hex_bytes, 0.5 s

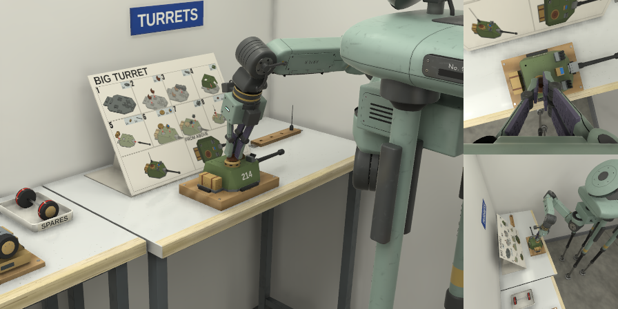R 11 500 1402, -18 94 29, 85 0 53, 7. Base. Camera 612, 1 34 94, 100 -2 0

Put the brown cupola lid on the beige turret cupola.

7F080382A800800800DA9800800800
